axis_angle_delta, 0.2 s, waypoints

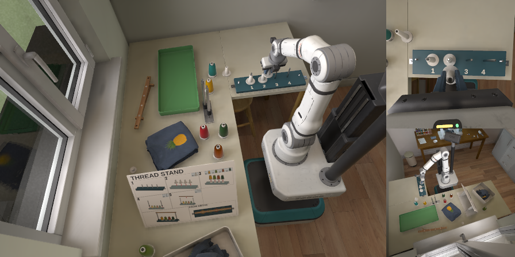R 96 -388 929, 4 -31 -95, -99 -10 -1, 20. Base. Camera 439 497 1907, 6 -52 -85, -99 7 -11

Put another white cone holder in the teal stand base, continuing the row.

position: -3.9 -3.1 0.3; rotation: -0.07 0.09 -0.99 6.0; gripper: 1.7
